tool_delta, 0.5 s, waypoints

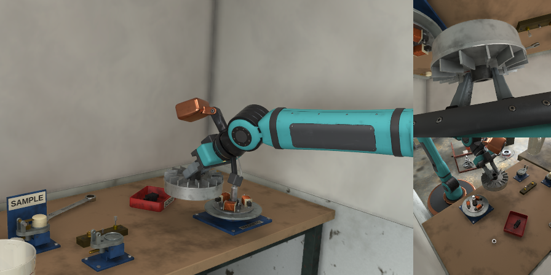R -10 395 1293, -53 64 55, -72 0 -70, 34. Camera 559, 1 23 97, 100 -5 0

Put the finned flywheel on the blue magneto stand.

R483365484508500506466
